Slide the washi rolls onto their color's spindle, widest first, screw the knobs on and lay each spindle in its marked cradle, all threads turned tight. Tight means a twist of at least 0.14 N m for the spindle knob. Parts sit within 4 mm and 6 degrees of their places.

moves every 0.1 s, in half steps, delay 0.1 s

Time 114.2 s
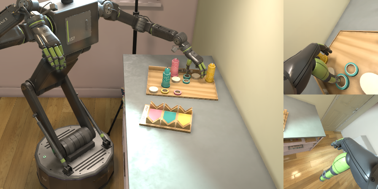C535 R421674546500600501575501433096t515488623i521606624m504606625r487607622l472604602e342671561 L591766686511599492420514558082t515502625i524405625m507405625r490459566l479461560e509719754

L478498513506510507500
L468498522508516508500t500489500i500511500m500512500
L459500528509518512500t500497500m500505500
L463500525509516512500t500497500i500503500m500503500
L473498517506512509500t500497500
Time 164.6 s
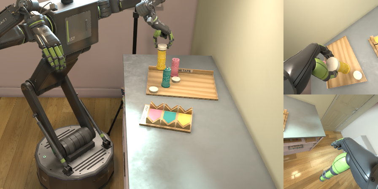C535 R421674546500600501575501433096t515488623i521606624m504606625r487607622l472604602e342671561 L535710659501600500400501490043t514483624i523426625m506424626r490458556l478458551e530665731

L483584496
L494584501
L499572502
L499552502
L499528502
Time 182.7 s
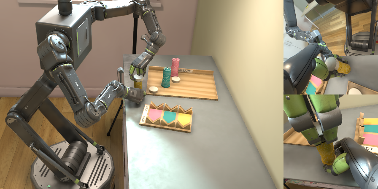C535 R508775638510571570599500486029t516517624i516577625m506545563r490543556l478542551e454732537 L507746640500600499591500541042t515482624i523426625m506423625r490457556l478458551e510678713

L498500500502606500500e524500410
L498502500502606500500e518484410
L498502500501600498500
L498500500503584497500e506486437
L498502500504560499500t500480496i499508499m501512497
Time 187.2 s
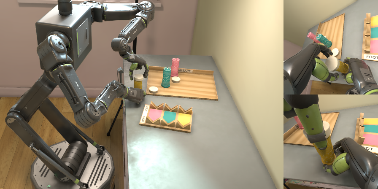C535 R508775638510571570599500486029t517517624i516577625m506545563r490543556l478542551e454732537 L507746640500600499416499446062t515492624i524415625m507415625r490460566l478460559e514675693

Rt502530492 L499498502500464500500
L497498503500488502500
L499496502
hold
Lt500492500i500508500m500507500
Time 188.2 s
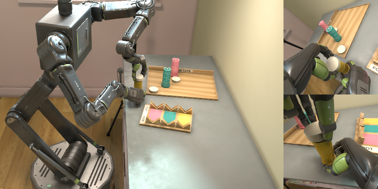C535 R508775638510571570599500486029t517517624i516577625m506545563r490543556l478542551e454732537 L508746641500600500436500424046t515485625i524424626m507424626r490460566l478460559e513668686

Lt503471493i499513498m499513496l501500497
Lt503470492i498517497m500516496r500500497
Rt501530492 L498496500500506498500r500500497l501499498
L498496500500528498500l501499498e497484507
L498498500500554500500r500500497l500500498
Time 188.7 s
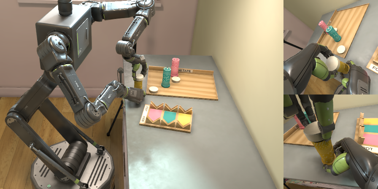C535 R508775638510571570599500486029t517517624i516577625m506545563r490543556l478542551e454732537 L508746640500600500434500425043t515482624i524424625m506424625r490460562l479460556e513668686

L498498500500580500500i499516497l500500498
L498498500500596500500e491470560
L498498500501602498500r500499498l500499498
L498498499501602498500e481472587
Rt500530492 L498498499500602500500
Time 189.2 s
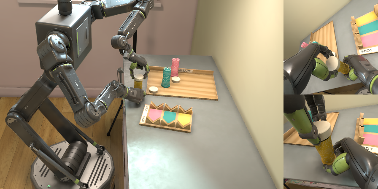C535 R508775638510571570599500486029t517517624i516577625m506545563r490543556l478542551e454732537 L508746640500600500400500499043t515482624i524424625m506424625r490459558l479459553e510660703

L498496499500604500500r499499498l500499499e462504620
L498498500500604498500
L498498500500602498500e458476576
L498498499500588500500r500498499
L498498499498574500500
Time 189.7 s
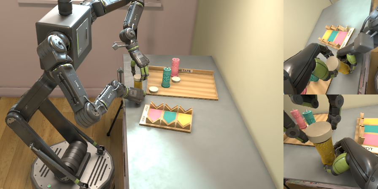C535 R508775638510571570599500486029t516517624i516577625m506545563r490543556l478542551e454732537 L507746640500600501435500576043t515482624i524424625m506424625r490458556l478458551e502658724

L498498499498564500500e488444476
L500498498500548500500e496464476
L500498498500532500500e500490490
L498496499500526500500e502502500
L498496500500524500500e502508508
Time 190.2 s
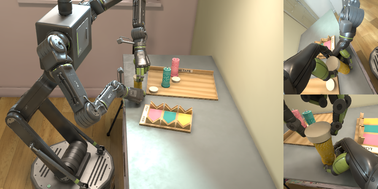C535 R508775638510571570599500486029t516517624i516577625m506545563r490543556l478542551e454732537 L507746640500600501482499598043t515482624i524424625m506424625r490457556l478458551e499647721

L500498498498524499500
L497498497498526499500
L496496499500526500500
L496496501500524500500
L498498499500536498500e504568528
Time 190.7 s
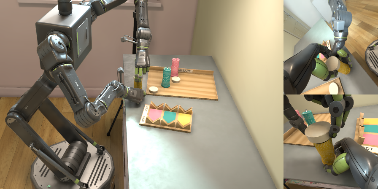C535 R508775638510571570599500486029t516517624i516577625m506545563r490543556l478542551e454732537 L507746640500600500505500600043t515482624i524424625m506424626r490457556l478458551e500656726

L498498499500558498500e511596520
L499498502500578500500e518594498
L499498502500590500500
L498498499500600500500
L498498499500604498500e538516423
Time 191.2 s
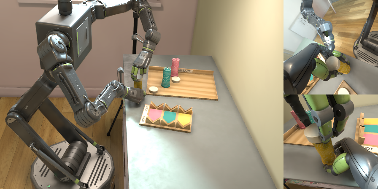C535 R508775638510571570599500486029t516517624i516577625m506545563r490543556l478542551e454732537 L507746641500600500566500575043t515482624i524424625m506424626r490457556l478458551e506678723

L498498499500606498500
L498496500501606498500e532502408
L498498500501606498500
L498498500501604498500t501470492e519488413
L500498500503602497500e513478415
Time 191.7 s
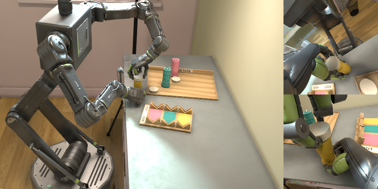C535 R508775638510571570599500486029t516517624i516577625m506545563r490543556l478542551e454732537 L507746641500600499600500497043t515482624i524424625m506424626r490457556l478458551e512679705

L500498502503588497500
L500498502501570498500t501476494i498513497m500512496e503488452
L500498502501542498500t500491499i499505500m500505499
Lt500501500i500499500m500499500
Lt500503500i500497500m500497500
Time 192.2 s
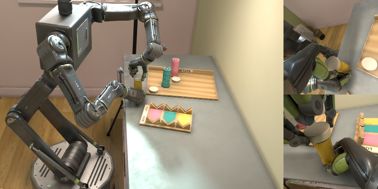C535 R508775638510571570599500486029t516517624i516577625m506545563r490543556l478542551e454732537 L507746641500600500574500432044t515483624i524424625m506424626r490457556l478458551e514676690

Lt500504500i500495500m500495500
Lt500509500i500490500m500490500r500501502l500500502
L498498500t500507500i500493500m500493500r500502506l501502505
Lt500504500i500497500m500497500r500502504l500501503
Lr500502506l501502505
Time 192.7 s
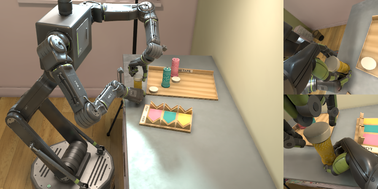C535 R508775638510571570599500486029t516517624i516577625m506545563r490543556l478542551e454732537 L507746641500600500573500432062t515491625i524414626m506414626r490458558l478459553e514676690

Lt500499500r500501505
L498498500500498500500
L498498500498476500500l500500502
L498498500498450500500r500500501
L499498502500424500500r500500501e496508546
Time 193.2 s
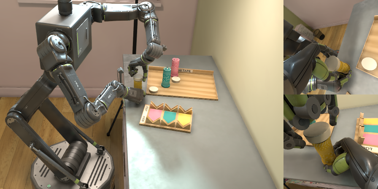C535 R508775638510571570599500486029t516517624i516577625m506545563r490543556l478542551e454732537 L507746640500600500581500442062t515491624i524414626m506415626r490460565l479461559e514677694

L496498501500406500500
L496498501498398500500e486502579
L496498501498398500500
L498498500498396500500e475494586
L498498500498396500500
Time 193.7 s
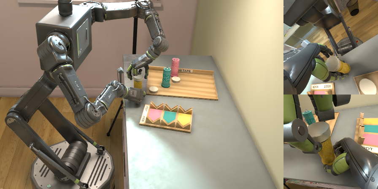C535 R508775638510571570599500486029t516517624i516577625m506545563r490543556l478542551e454733537 L507746640501600500598499517062t515491624i524414626m506415626r490460566l478461559e511677709

L498498500498396500500
L498498499498398500500e462482573
L498496499498404500500
L498498499500412500500e472454537
L497498497500422500500e482436512
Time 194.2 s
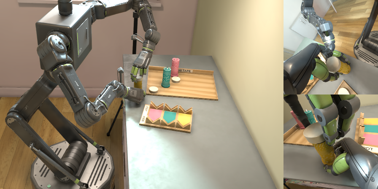C535 R508775638510571570599500486029t516518624i516577626m506545563r490543556l478542551e454732537 L507746641500600500535500594062t515491624i524414626m506415626r490460566l478461559e501670731

L497496497498438500500
L498496499498450500500e493462496
L498498499500454500500e495494505
L498498499500452500500
L498500499500444500500
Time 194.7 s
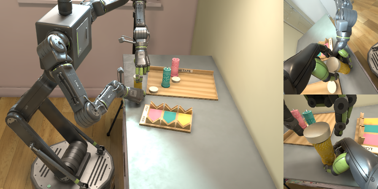C535 R508775638510571570599500486029t516517624i516577626m506545563r490543556l478542551e454732537 L507746640500600500487500599062t515491624i524414626m506415626r490460566l478461559e499662731

L500498500500436500500
L502498500498430500500
L502496500498416500500e523540474
L501496498500402500500
L501498498500396498500e553524410
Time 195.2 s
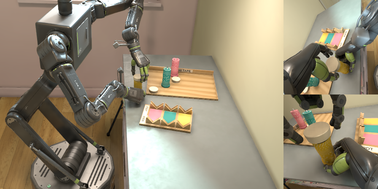C535 R508775638510571570599500486029t516517624i516577626m506545563r490543556l478542551e454732537 L507746641499600500431500572062t515491624i524414626m506415626r490460566l478461559e501674731

L500498498500396498500
L500498498500396500500
Re500502500 L498500499500396502500e533508386
L496500501502396501500e524462383
L496498501502396501500e511438391
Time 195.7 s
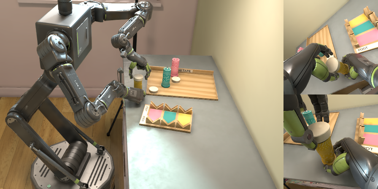C535 R508775638510571570599500486029t516517624i516577626m506545563r490543556l478542551e454732537 L508746640500600498401500484062t515491624i524414626m506415626r490460566l478461559e512680705

L498498500502408501500e500434412
L499498502502428501500e493440434
L499496502502458501500
L498496500500486500500
L499500502500498500500
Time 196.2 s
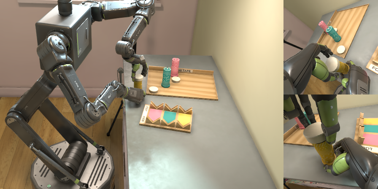C535 R508775638510571570599500486029t516517624i516577626m506545563r490543556l478542551e454732537 L508746640500600500436500423062t515491624i524414626m506415626r490460566l478461559e513666685

hold
hold
L498498500
Lt500490500i500510500m500511500
L496496501t500488500i500511500m500512500
L495496503t500489500i500512500m500512500
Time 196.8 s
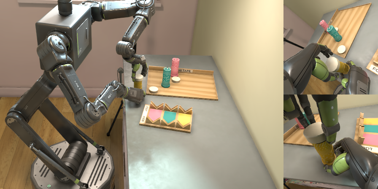C535 R508775638510571570599500486029t516517624i516577626m506545563r490543556l478542551e454732537 L508746640500600500437500422052t515487625i524420626m506420626r490460566l478461559e513667685

L497498503t500502500m500501500
Lt500496499i499503499m500504498
Lt501482497i499507498m500509497r500500498l501500498
Rt503530492 Lt502470493i498511497m500513495r500500497
Lt502468492i498513497m500514495l501500497
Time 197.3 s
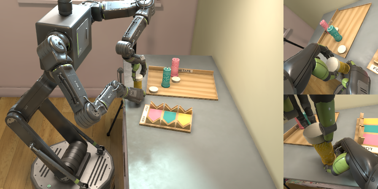C535 R508775638510571570599500486029t515517624i516577626m506545563r490543556l478542551e454732537 L507746641500600500437500422045t515485624i524425625m506425626r490460566l479461559e513667685

L498496500500512500500t502468492i498515497m499516495r500500497
L498496500500536500500t502469492r500500497l500500498e496480509
L498496500500564500500r500500497l500500498
L498498500500586500500r500500497l500500498
L498498500500598500500e493472565
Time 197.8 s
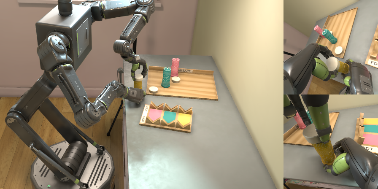C535 R508775638510571570599500486029t516517624i516577626m506545563r490543556l478542551e454732537 L507746640500600500419500441043t516483624i524426625m505425625r490460561l479460555e512663687

L498498500500604500500t501470492r500499497l500499498
L496498499500606500500e477476596
L496498499500606500500e470498616
L496496501500604500500r500499499l500499498
L498498500498604500500e457488598
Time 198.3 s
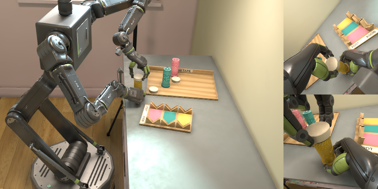C535 R508775638510571570599500486029t516517624i516577626m506545563r490543556l478542551e454732537 L507746640500600501405499532043t516483624i524426625m505425625r490459557l478459553e508659710

L498498500498594499500
L498496499498570499500t500470492r499499499
L498498499500552500500e485458495
L500498498500546502500
L498498499500544500500e493464481
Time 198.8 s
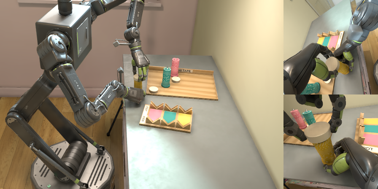C535 R508775638510571570599500486029t516517624i516577625m506545563r490543556l478542551e454732537 L507746640500600500454500589043t515483624i524426625m505425625r490458556l478459551e500652723

L498498499500536500500e499490494
L498498500500528500500e500500500
L498498500500526500500e501502498
L498498500500524500500e502504500
L500498498500524498500e502516510
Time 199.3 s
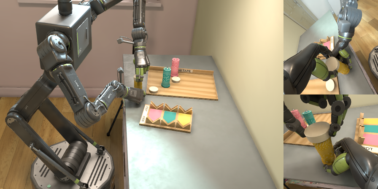C535 R508775638510571570599500486029t516517624i516577625m506545563r490543556l478542551e454732537 L507746641500600500485500599043t515483624i524426625m505425625r490458556l478459551e499648721

L498498499500524498500t500471493m501516496r500499499
L496498499500526500500t499479495i499511498m501512497
L498496500500526500500
L498498500500528500500t501478495e504560528
L498498499500548498500t502476495m500513496e508582525
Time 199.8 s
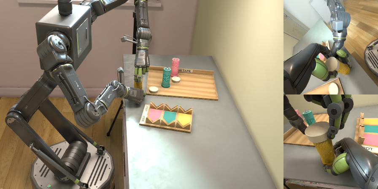C535 R508775638510571570599500486029t517517624i516577625m506545563r490543556l478542551e454732537 L507746640500600500507500600043t513484624i524426625m506424626r490457556l478459551e500658727

L498498500500572498500t502473494i498512498m500515496e514598509
L499498502500588500500t503470493i498514497m500516495
L498498500500598500500t503469492i498515497m499517495
L498498499500604498500
L498498499500604498500t503469492e538510415
